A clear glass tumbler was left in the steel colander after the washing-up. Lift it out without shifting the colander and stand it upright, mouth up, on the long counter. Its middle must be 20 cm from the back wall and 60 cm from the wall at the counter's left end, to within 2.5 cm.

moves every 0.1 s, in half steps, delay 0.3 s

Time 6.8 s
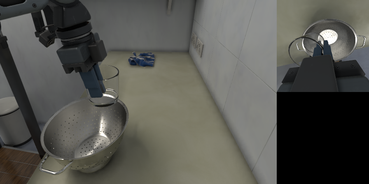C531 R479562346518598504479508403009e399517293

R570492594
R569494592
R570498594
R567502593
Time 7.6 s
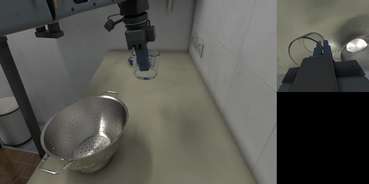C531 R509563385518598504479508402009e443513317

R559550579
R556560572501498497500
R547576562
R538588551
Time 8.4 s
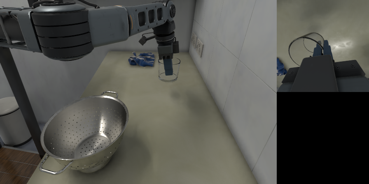C531 R533588416519598504480508402009e466528345

R497540499
R497522499
R499508498
hold
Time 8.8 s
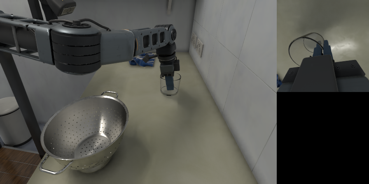C531 R535605418519598504480508402009e467536347

hold
R499512498499502498519
hold
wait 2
R499504498
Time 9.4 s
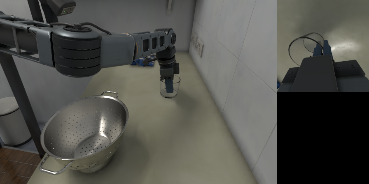C531 R535606418518598504480508402009e467536348

hold
hold
hold
R497488499
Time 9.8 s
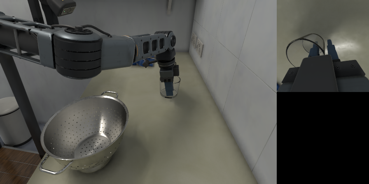C531 R535608418519598504479508402028e467537347

R497478497
R498458496
R498436495
R494418496500498500540e499462492
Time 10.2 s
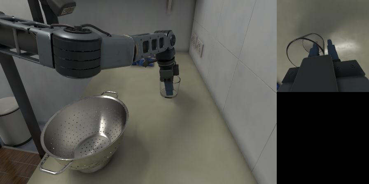C531 R535606418519598504479508402028e467536347

R489406496500500500540e495458489
R481406497501500502540
R470412500500500500540
R467438504500500500540
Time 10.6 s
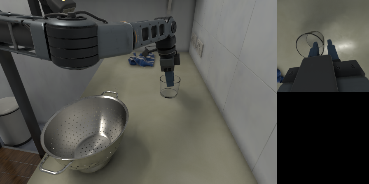C531 R534591417519598504480508402031e466529345

R472456506500500500540
R482474504501500502536
hold
R496496500500500500500
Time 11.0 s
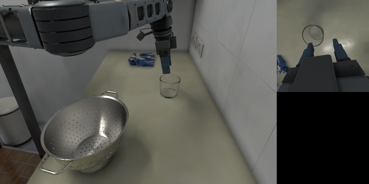C531 R528577417519598504480508402067e464520342

hold
hold
hold
hold
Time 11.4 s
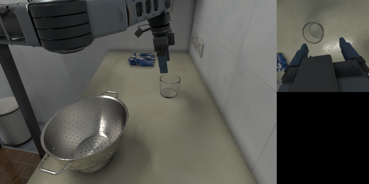C531 R527576417519598504480508402094e464520342

hold
hold
hold
hold
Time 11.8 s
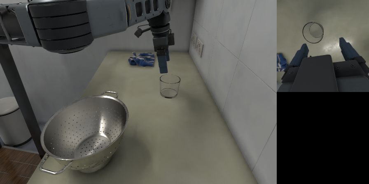C531 R527576417519598504480508402094e464520342

hold
hold
hold
hold
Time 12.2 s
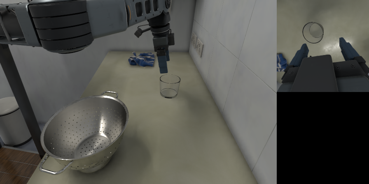C531 R527576417519598504480508402094e464520342

done
